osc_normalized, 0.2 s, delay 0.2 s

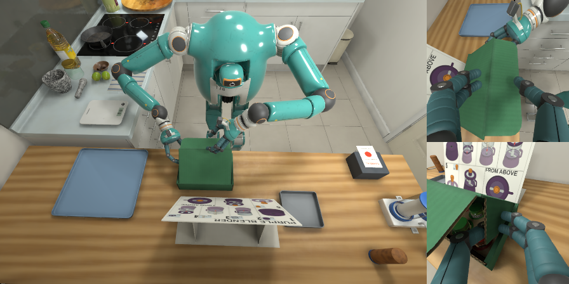R 498 -218 106, 79 45 -43, 49 -87 0, 2, tips 0 -9 144, 12 13 148, -12 7 144. L 459 -78 202, 8 -71 -70, -100 -4 -8, 56, tips 0 37 146, 12 -36 146, -12 -36 146. Base. Camera 889 -41 882, -53 -3 -85, -4 100 -1

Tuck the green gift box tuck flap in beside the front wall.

[0.000, 0.000, 0.000, 0.000, 0.000, 0.000, 1.00, 0.000, 0.000, 0.000, 0.000, 0.000, 0.000, 0.000, 0.000, 0.000, 0.013, -0.004, -0.061, 0.004, 0.022, 0.002, 0.11, 0.000, 0.000, 0.000, 0.000, 0.000, 0.000, 0.000, 0.000, 0.000, 0.000, 0.000, 0.000]
